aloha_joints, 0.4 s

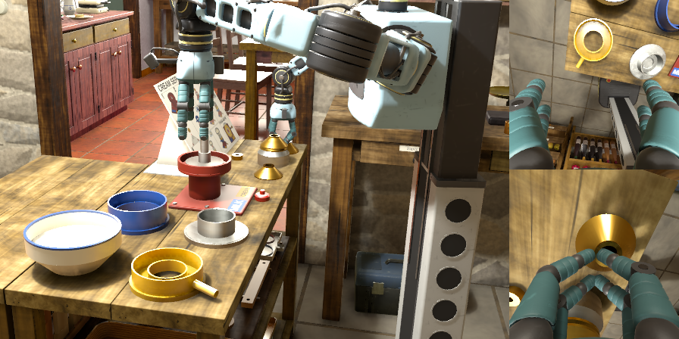R joints 73 105 -111 91 -86 52 -18, 249 -602 36, 0 0 -100, -100 -5 0, 0, tips 19 -6 130, 19 10 131, -19 6 130, -19 -4 130. L joints 114 62 -100 106 104 -98 135, 447 272 329, 0 0 -100, 0 -100 0, 112, tips 19 66 131, 19 -66 131, -19 -66 131, -19 66 131. Torso joints 692. Base. Camera 342 1397 631, 0 -94 -33, -100 0 2
[1.997, 1.078, -1.739, 1.855, 1.822, -1.714, 2.350, 1.00, 0.019, 0.066, 0.131, 0.019, -0.066, 0.131, -0.019, -0.066, 0.131, -0.019, 0.066, 0.131, 1.268, 1.829, -1.945, 1.594, -1.496, 0.901, -0.321, 0.00, 0.019, -0.006, 0.130, 0.019, 0.010, 0.131, -0.019, 0.006, 0.130, -0.019, -0.004, 0.130, 0.692, 0.000, 0.000, 0.000]

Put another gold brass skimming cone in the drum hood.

[1.997, 1.080, -1.739, 1.857, 1.822, -1.714, 2.350, 1.00, 0.019, 0.066, 0.131, 0.019, -0.066, 0.131, -0.019, -0.066, 0.131, -0.019, 0.066, 0.131, 1.270, 1.852, -1.916, 1.616, -1.506, 0.935, -0.317, 0.00, 0.019, 0.002, 0.126, 0.019, -0.007, 0.122, -0.019, -0.008, 0.123, -0.019, 0.009, 0.123, 0.692, 0.000, 0.000, 0.000]
